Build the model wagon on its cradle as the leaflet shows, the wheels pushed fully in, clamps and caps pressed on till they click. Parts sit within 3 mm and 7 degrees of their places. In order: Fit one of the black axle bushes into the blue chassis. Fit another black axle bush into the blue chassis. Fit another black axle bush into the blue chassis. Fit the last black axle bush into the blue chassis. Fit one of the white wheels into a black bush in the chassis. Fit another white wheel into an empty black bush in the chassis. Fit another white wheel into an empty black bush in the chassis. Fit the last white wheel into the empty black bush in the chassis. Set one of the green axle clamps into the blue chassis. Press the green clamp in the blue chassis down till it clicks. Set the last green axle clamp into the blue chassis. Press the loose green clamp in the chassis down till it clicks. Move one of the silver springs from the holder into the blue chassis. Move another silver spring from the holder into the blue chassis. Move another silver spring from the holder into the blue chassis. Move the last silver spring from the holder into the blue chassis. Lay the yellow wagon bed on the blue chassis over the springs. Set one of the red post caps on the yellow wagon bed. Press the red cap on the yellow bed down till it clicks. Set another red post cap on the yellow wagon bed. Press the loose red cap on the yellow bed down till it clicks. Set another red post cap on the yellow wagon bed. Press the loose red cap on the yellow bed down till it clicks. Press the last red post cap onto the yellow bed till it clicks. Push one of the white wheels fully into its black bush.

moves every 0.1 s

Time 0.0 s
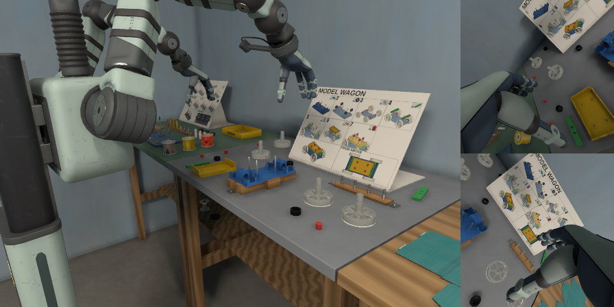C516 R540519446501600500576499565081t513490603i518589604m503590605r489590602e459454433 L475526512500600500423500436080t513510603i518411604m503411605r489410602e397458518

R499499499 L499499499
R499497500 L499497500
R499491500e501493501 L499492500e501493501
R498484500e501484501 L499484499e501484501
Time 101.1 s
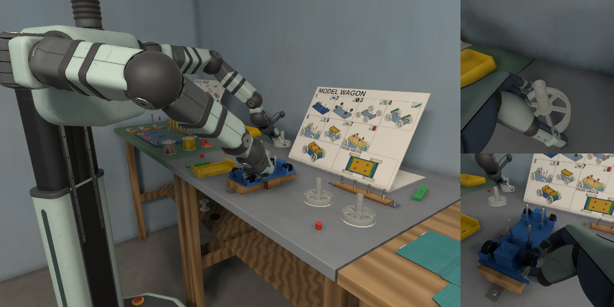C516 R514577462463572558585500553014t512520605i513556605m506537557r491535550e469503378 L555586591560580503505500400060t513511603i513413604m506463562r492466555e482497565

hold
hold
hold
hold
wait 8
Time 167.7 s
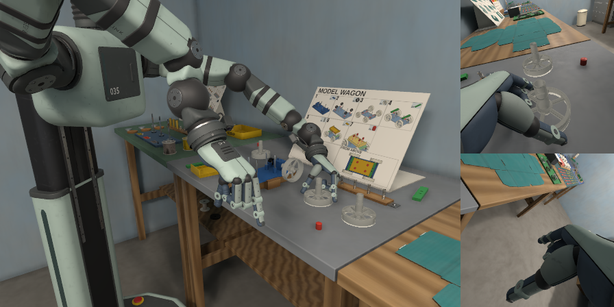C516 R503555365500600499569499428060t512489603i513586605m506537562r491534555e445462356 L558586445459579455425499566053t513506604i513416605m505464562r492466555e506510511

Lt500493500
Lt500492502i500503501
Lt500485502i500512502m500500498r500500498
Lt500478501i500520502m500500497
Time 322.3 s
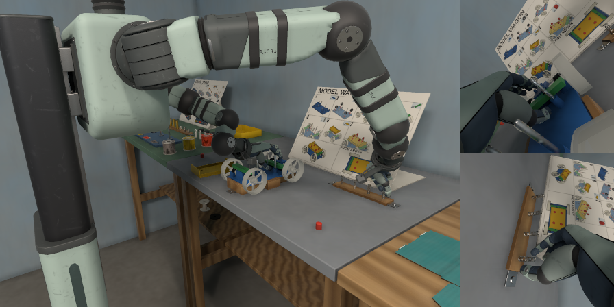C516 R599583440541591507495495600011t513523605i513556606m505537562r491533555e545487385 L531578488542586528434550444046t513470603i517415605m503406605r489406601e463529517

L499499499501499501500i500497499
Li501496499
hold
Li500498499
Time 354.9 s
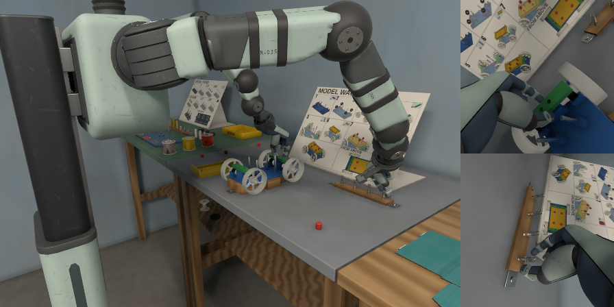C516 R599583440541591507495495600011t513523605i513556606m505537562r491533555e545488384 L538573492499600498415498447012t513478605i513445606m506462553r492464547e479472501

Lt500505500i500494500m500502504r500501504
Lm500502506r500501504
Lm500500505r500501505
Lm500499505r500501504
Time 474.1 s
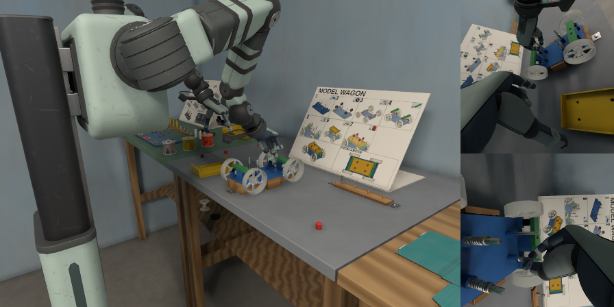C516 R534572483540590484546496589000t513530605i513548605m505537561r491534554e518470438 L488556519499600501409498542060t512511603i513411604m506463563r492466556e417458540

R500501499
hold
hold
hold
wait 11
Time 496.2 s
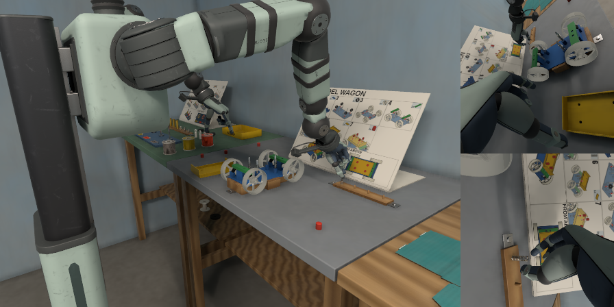C516 R581580467539591486546494589011t512523605i513555605m505537563r491534555e538479414 L489555519500600500409500542060t512511603i513411604m506463563r492466556e416458540

R499507499
R499503499
R500501499
hold
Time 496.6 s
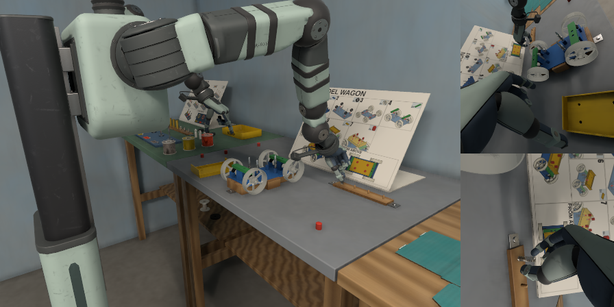C516 R581582468539591486546494589011t512523605i513555605m505537563r491534555e538480414 L489555519500600500409500542060t512511603i513411604m506463563r492466556e416458540

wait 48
Rt500503500i500499500
R499499499t500506500i500496500
R499499500t500506500
Rt500506500i500496500
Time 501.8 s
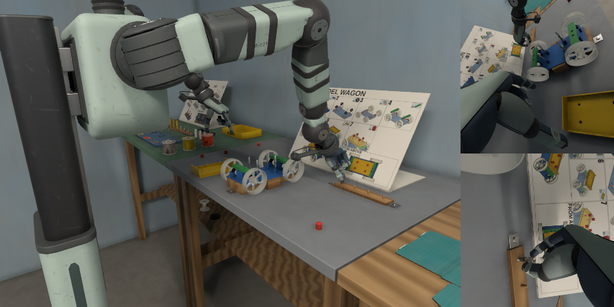C516 R581582468540591486546494589004t512528605i513552605m505537563r491534555e538480414 L489555519500600500409500542060t512511603i513411604m506463563r492466556e416458540

Rt500505500i500496500
Rt500505500i500496500
Rt500505500i500495500
Rt500503499i500498499
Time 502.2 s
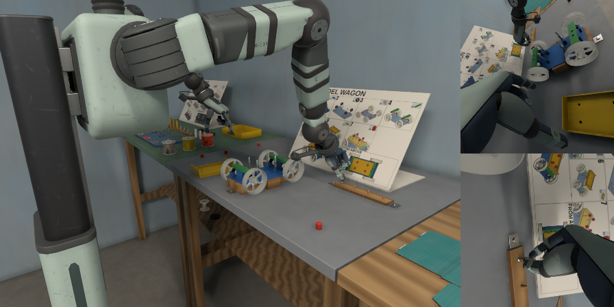C516 R581582468540591486546494589000t512532605i513549606m505537563r491534555e538480414 L489555519500600500409500542060t512511603i513411604m506463563r492466556e416458540

Rm500500499r500500499
R499497499m500500498 L500496499
R499495499t501502499 L500494499
R500493499r500500499 L499498499
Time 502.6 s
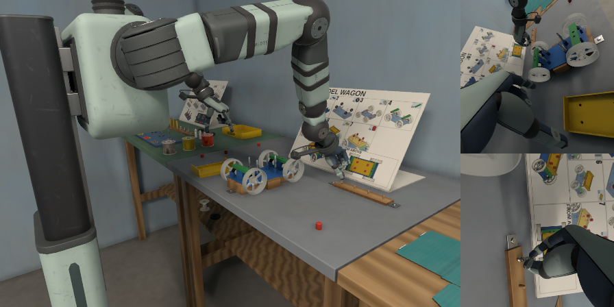C516 R581581468540591486546494589000t512532605i513550605m506537561r491534554e538480414 L489554519500600500409500542060t512511603i513411604m506463563r492466556e416458540

R500491499 L499503499
R499489499 L499503499
R499488499
R499485499
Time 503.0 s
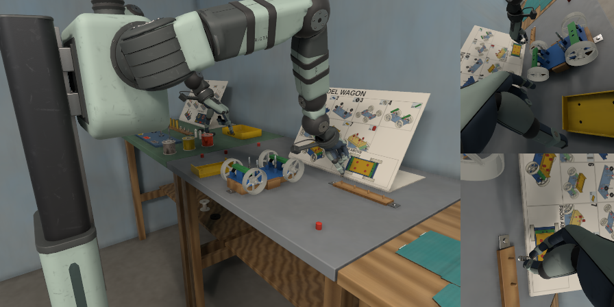C516 R581576468540591486546494589000t513532605i513550605m506537561r491534554e538476413 L489555519500600500409500542060t512511603i513411604m506463563r492466556e416458540

R498482499e500490494
R487481503500498500500
R475481508501496500500
R465482512500495500500
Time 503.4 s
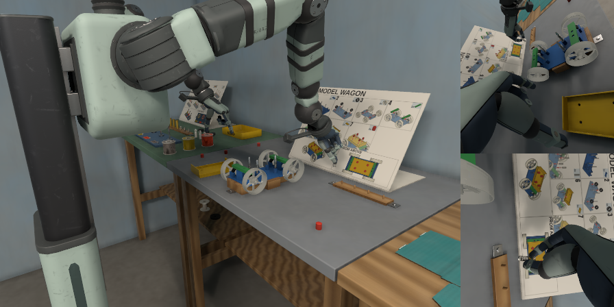C516 R574569471540591488542493590000t513532605i513550605m506537561r491534554e536470412 L489555519500600500409500542060t512511603i513411604m506463563r492466556e416458540

R459483515500495500500
R456484516500495500500
R456485516500494500500
R456487516500494500500
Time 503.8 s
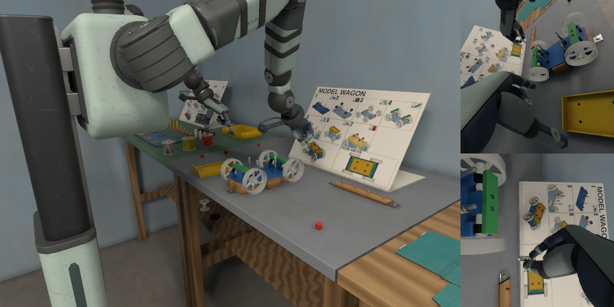C516 R556562479541591492534493594000t513532605i513550605m506537561r491534554e530462418 L489555519500600500409500542060t512511603i513411604m506463563r492466556e416458540

R456488516500494501500
R455489516500494501500
R456492515500494500500e483496517
R460497513500495500500e485500517
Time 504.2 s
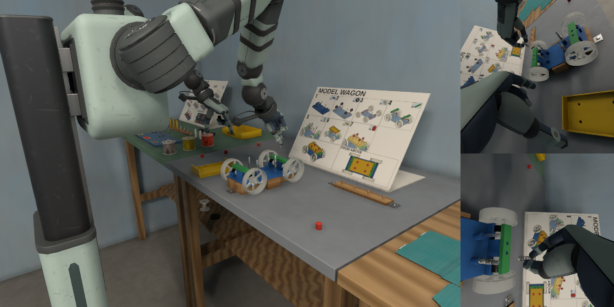C516 R536558488541591496525493596000t513532605i513550605m506537561r491534554e522458425 L489555519500600500409500542060t512511603i513411604m506463563r492466556e416458540

R467500511500495500500e486502517
R478505507e491505514
R487508503500498500500
R495506501
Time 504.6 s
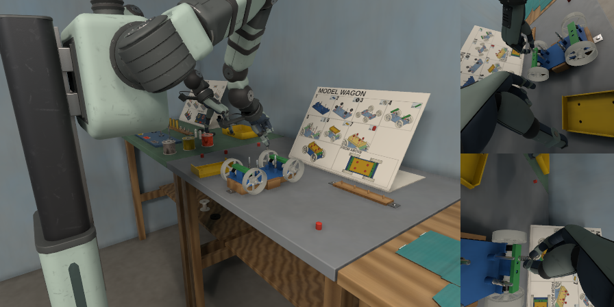C516 R528560491541591497521493598000t513532605i513550605m506537561r491534554e518460431 L489555519500600500409500542060t512511603i513411604m506463563r492466556e416458540

hold
R500499498
hold
hold
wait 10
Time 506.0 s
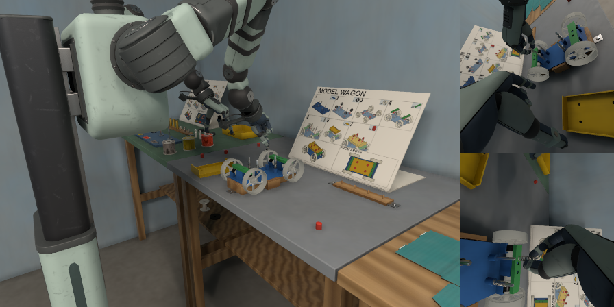C516 R528561491541591497521493598000t513532605i513550605m506537561r491534554e518460432 L489555519500600500409500542060t512510603i513411604m506463563r492466556e416458540

Rt499502500m500500499
hold
hold
hold
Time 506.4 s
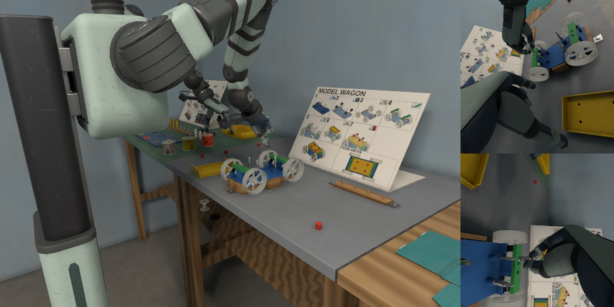C516 R528561491541591497521493598000t512531605i513550605m506537560r491534554e518460432 L489555519500600500409500542060t512510603i513411604m506463563r492466556e416458540

hold
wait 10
Rt501503499
hold
hold
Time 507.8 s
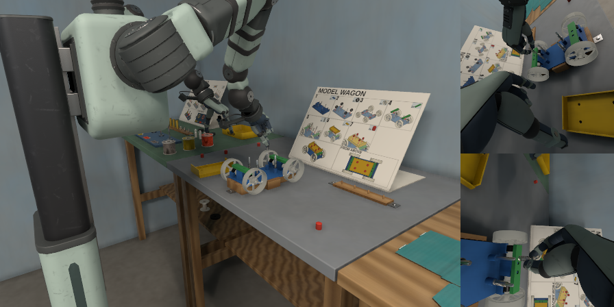C516 R528561491541591497521493598000t512532605i513550605m506537560r491534554e518460432 L489555519500600500409500542060t512511603i513411604m506463563r492466556e416458540

hold
hold
hold
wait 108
R499502498500500499500
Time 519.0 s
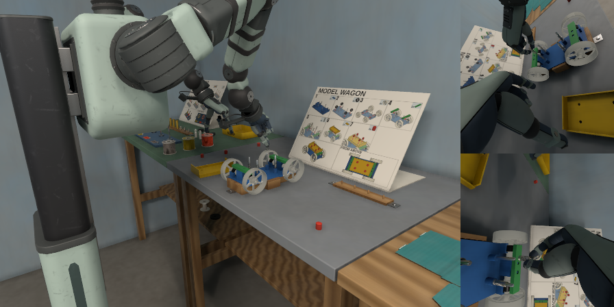C516 R528561491542591497521493598000t512532605i513550605m506537560r491534554e518460432 L489555519500600500409500542060t512511603i513411604m506463563r492466556e416458540

R499504497500500498500
R499503497
R499501498
hold
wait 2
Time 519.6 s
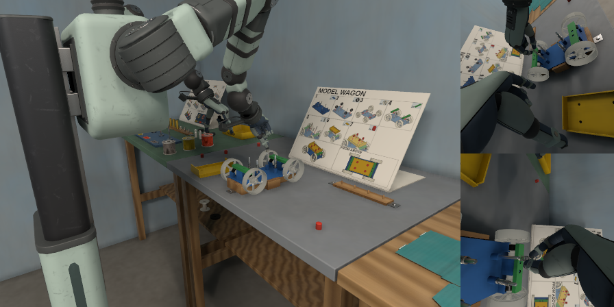C516 R528562491543590497521493598000t513532605i513550605m506537560r491534554e518461433 L489555519500600500409500542060t512511603i513411604m506463563r492466556e416458540

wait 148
R500500499
R500500499500501500500
R500502499
R500504499
R500505498
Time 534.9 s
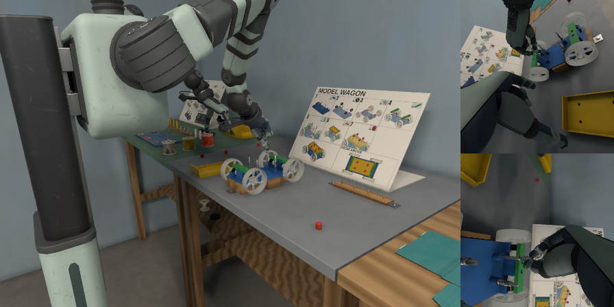C516 R528563491543590496522493597000t513532605i513550605m506537560r491534554e518462434 L489555519500600500409500542060t512511603i513411604m506463563r492466556e416458540

R500504498
hold
hold
hold
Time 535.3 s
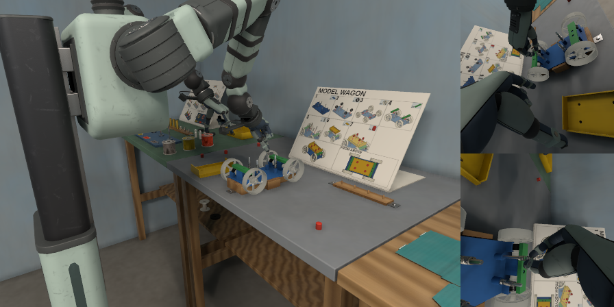C516 R528564491543590497522493597000t513532605i513550605m506537560r491534554e518463434 L489555519500600500409500542060t512511603i513411604m506463563r492466556e416458540

hold
hold
hold
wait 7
R499504499
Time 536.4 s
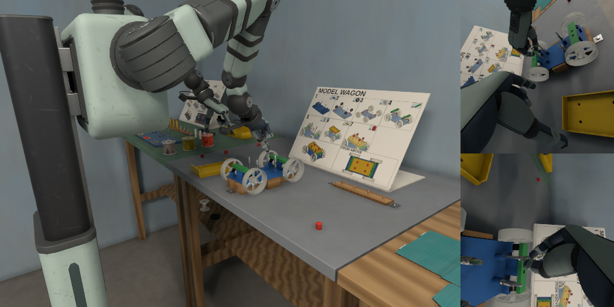C516 R528564491543590497522493597000t513532605i513550605m506537560r491534554e518463434 L489555519500600500409500542060t512511603i513411604m506463563r492466556e416458540

R499509499
R500513499
R500514499
R499512498
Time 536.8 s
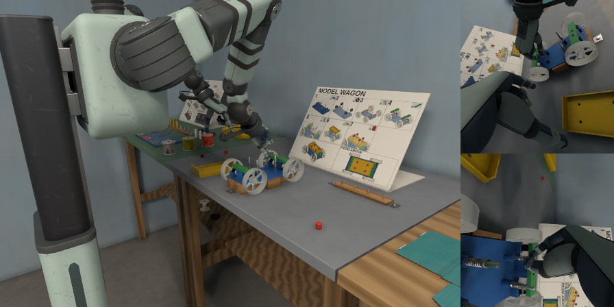C516 R528570491543590496522493597000t513532605i513550605m506537560r491534554e518467436 L489555519500600500409500542060t512511603i513411604m506463563r492466556e416458540

R500509498
hold
hold
R499499499
hold
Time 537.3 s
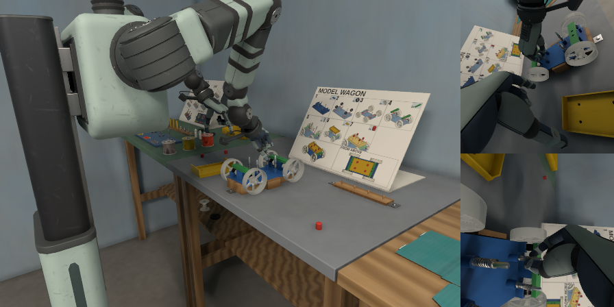C516 R528572491543590497522493597000t513532605i513550605m506537560r491534554e518469437 L489555519500600500409500542060t512511603i513411604m506463563r492466556e416458540

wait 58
Rt500501500i500499500
Rt500501500i500499500
Rt500499500i500501500
hold
Rt500499500i500502500
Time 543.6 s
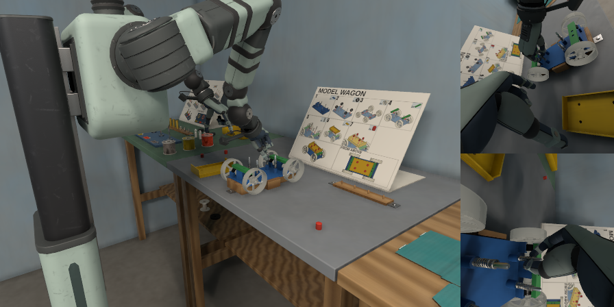C516 R528572491543590497522493597000t512531605i513551605m506537560r491534554e518469437 L489555519500600500409500542060t512511603i513411604m506463563r492466556e416458540

Rt500498500
Rt500495500i499505500
Rt500490500i499508500m500500501r500500501
Ri499506500
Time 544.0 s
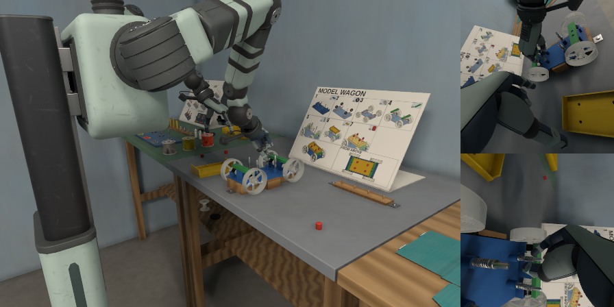C516 R528572491543590497522493597010t512525605i512557605m506537560r491534554e518469437 L489555519500600500409500542060t512511603i513411604m506463563r492466556e416458540

Ri500503500m500500502
Rr500500501
hold
R500497499 L499501498500503500500
R500491499 L497504496500508500500
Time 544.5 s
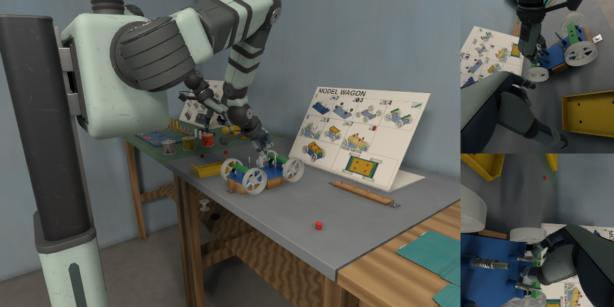C516 R528572491543590497522493597014t512521605i513558605m506537562r491534555e518469437 L489555519500600499410500544060t512511603i513411604m506463563r492466556e417459540

R500486499 L495509494500513500500
R500484498 L493515492500517500500
R501484494500502500500 L492519492500518500500
R504485484500507500500 L493521492501518500500
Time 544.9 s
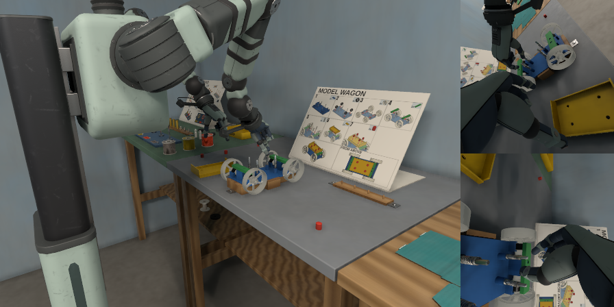C516 R528566490543590496523493597014t512521605i513558605m506537562r491534555e518464435 L486562517500600499423500563060t512511603i513411604m506463563r492466556e421462541

R507487474500511501500 L493523492501518500500
R509493467500515501500 L492524491500518500500
R511500463500517501500e502501498 L493523492500518500500
R511503462500518500500e503504500 L494522493500516500500
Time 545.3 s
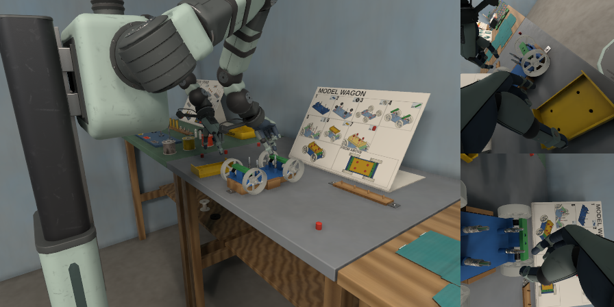C516 R532563476540591488543494590015t512521605i513558605m506537562r491534555e518460432 L483572514500600500443500582060t512510603i513411604m506463563r492466556e430467542

R511505462500518500500 L495519494500512500500
R511506462500518500500 L496515496500508500500
R511507462500518501500 L497510497500504500500
R511508461500518501500
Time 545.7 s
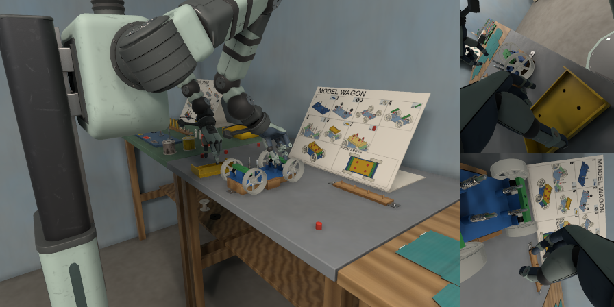C516 R536565460534591478565494575014t512521605i513558605m506537562r491534555e519462433 L481579512500600499454501589060t512510603i513411604m506463563r492466556e436472542

R511508461500518500500
R511509462500518500500 L500499499
R511510462500518501500
R511510462500518501500
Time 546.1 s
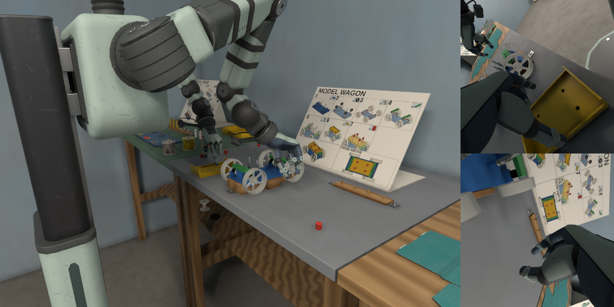C516 R540570443526592470583494555014t512521605i513558605m506537562r491534555e522466432 L481580512500600499454500589060t512510603i513411604m506463563r492466556e436472542

R511511461500517501500e506508498
R511511461500517501500e506507497
R511511462500518500500
R511512462500518500500
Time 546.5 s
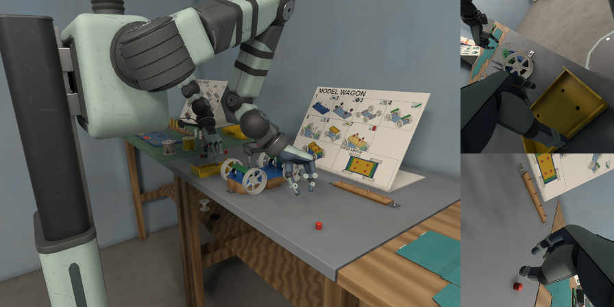C516 R544575426516592465595495531014t512521605i513558605m506537562r491534555e525470430 L481580512500600499454500589060t512511603i513411604m506463563r492466556e436472542

R511512464500517501500
R510512468500514501500
R508511474500511500500
R504509482500508500500
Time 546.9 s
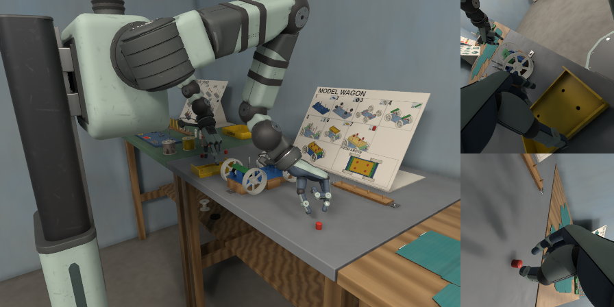C516 R548580412507592462600496509014t512521605i513558605m506537562r491534555e531475425 L481580512500600499454500589060t512510603i513411604m506463563r492466556e436472542

R502506489500505500500
hold
R500500498
hold
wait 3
